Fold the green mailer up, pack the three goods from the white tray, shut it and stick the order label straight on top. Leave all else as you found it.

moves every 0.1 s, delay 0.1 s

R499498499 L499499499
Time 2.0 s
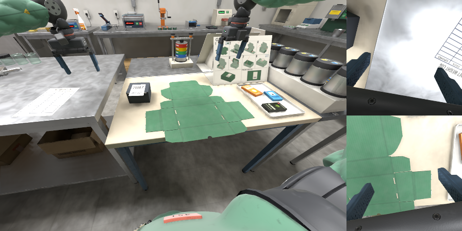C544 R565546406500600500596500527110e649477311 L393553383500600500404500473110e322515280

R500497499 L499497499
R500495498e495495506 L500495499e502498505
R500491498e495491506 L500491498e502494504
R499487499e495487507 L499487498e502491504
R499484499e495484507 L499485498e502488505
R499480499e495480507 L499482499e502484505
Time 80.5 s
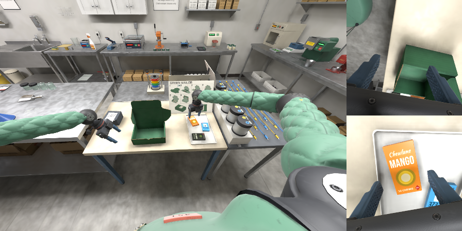C544 R542673430500600500595500530077e635580352 L404657366547588503492500600080e312558268

hold
R500512499
R500525499
R500527499500501500500
R500519500
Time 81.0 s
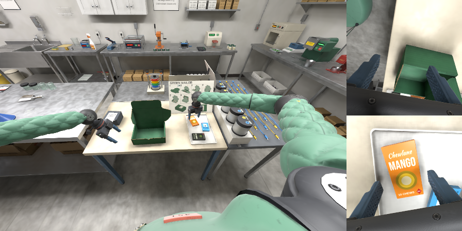C544 R542678430500600500595500531077e634582352 L404657367547588503492500600080e312558268

R501515499
R500510499
R500504499
R500501499e491502506
R500500499
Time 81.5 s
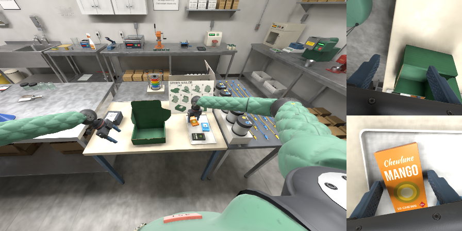C544 R542686430500600500596500530077e632586352 L404657366547588503492500600080e312558268

hold
hold
R500498499500500500474
hold
hold
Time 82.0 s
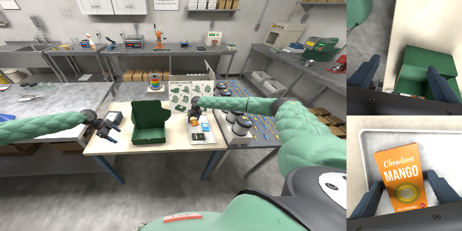C544 R542687430500600500596500530076e632585353 L404657366547588503492500600080e312558268

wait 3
R500498499500500500490
hold
R500486499
R500463499
R497448494
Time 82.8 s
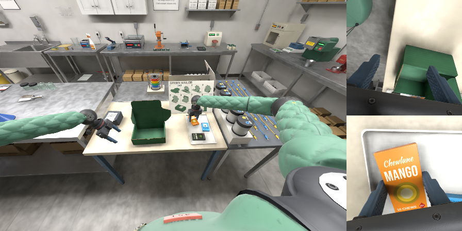C544 R542683430500600500595500530058e633585352 L404657366547588503492500600080e312558268

R492446487e503483503
R484457476500501499500e500486504
R475473465500502499500e497494504
R470488458499502500500e493502505
R468496455499502500500e490507506
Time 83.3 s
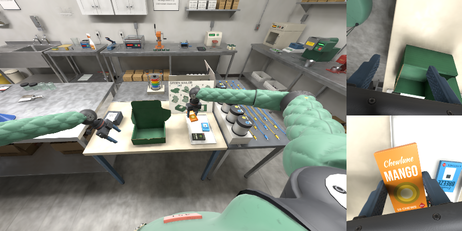C544 R533662419500600501596499528058e637576352 L404657367547588503492500600080e312558268

R465499457500502500500e486508509
R461500458500503500500
R456499465499503500500
R451499474500503501500
R448499483500504501500e458513523
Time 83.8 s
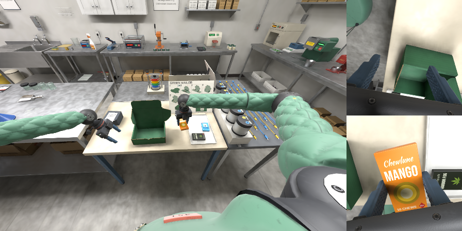C544 R512661398500600500597500523058e631580356 L404657367547588503492500600080e312558268

R447499489500504500500e452512525
R446499493500503500500e449512524
R445500494500503501500e448514521
R446499495500503501500e447512519
R446499495500504500500
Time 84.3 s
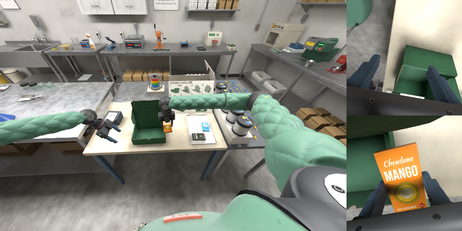C544 R482662393500600500599500516058e608586367 L405657366547588503492500600080e313558268

R446499496501504500500
R445500495501504501500
R445499495500503501500e442508511
R446499495500503500500
R459499496501503500500
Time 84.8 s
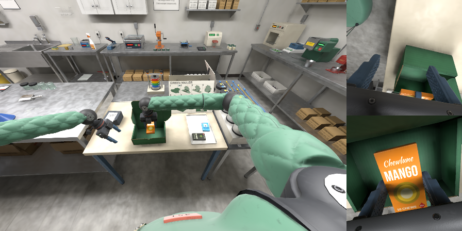C544 R452662391500600500600500510058e580591375 L405657366547588503492500600080e313558268

R482499497
hold
hold
hold
hold
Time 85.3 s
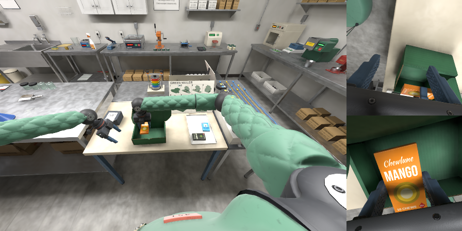C544 R445663390500600500600500507058e570592376 L405657366547588503492500600080e313558268

hold
R501499500
hold
hold
hold
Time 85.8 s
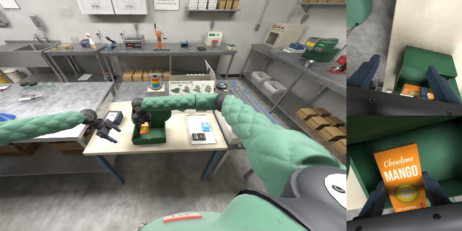C544 R445663391500600500600500507058e570592376 L405657366547588503492500600080e314558268

R502518499
R502538499
R501546500e490522493
R501542500500500501500e490520493
R502532500e491517494
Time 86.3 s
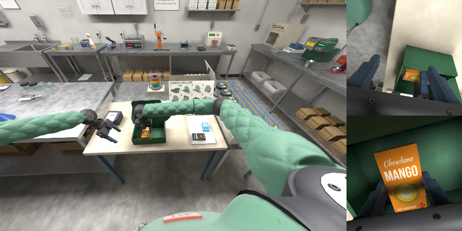C544 R445678391500600500600500507058e568599374 L405657366547588503492500600080e313558268

R502521499e493513495
R501509499
R501502499500500500511
hold
hold
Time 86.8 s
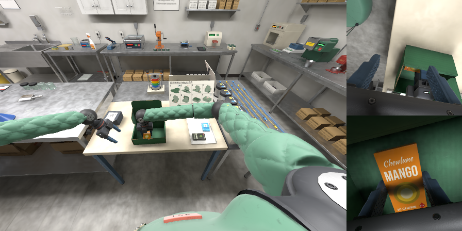C544 R445687391500600500600500507058e567603372 L405657366547588503492500600080e313558268

hold
R501498499
R501497499
R501492499
R501474499
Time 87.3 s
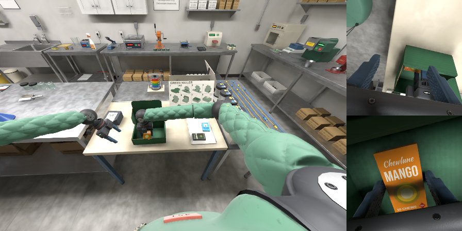C544 R445687391500600500600500507069e567603372 L405657366547588503492500600080e314558268

R501455499e500483507
R504445500500499500500e502476509
R509449499500497500500e506477508
R524461498500490500500e520481504
R541478498500483500503e535486499
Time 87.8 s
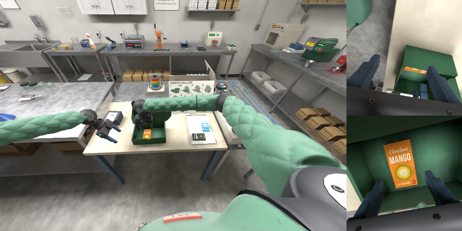C544 R448663391500600500599500512069e572593375 L405657366547588503492500600080e314558268

R551491498500480500500e543489495
R555498497499478500505e545491492
R554500497499478500500e543491490
R553501497500478500500e542489489
R555501497500477499500
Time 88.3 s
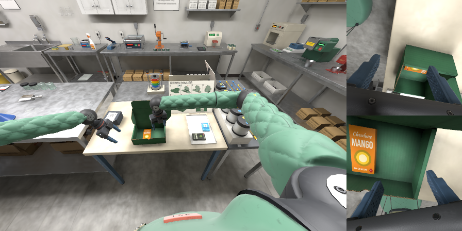C544 R474661389499600500587501549074e596586372 L405657366547588503492500600080e313558268

R554500497500478499500
R553501497500478500500
R554502497500478500504
R555502497500478500500e540489479
R554504497500478500505e538488478
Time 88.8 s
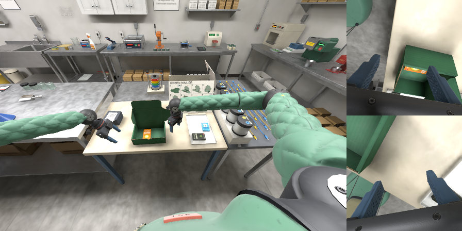C544 R503662388499600500559500581074e622580362 L404657366547588503492500600080e313558268

R553507497499479499500e534491478
R554510497500478499500e534492476
R551512497500478500500e531493476
R550514497500479500503
R551516497500479500500
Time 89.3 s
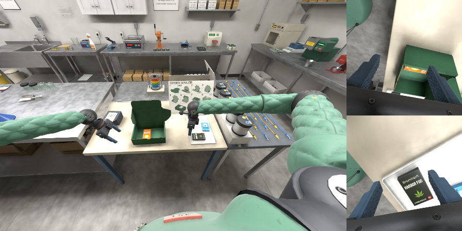C544 R532667387500600500521500598082e643573347 L404657367547588503492500600080e312558268

R547516497500481500500
R530509498500488500500
hold
hold
hold
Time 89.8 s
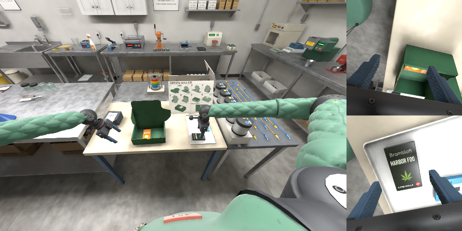C544 R547673387499600500499500600082e654571337 L404657367547588503492500600080e312558269

hold
hold
hold
R500498498
hold
hold
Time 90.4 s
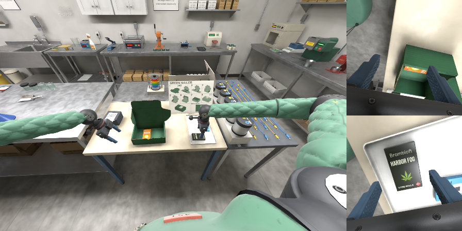C544 R547673386499600500499500600082e654571337 L404657367547588503492500600080e312558269

R498512499500500499496
R497525499
R498526499e488512510
R500520500e490507509
R500514499
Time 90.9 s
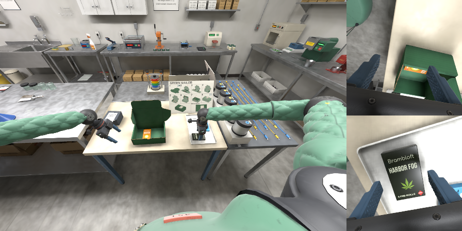C544 R547681386500600499499501600078e652575339 L404657367547588503492500600080e312558269

R500510499
R500505499
R500502499501500500475
hold
R500498498500500500500
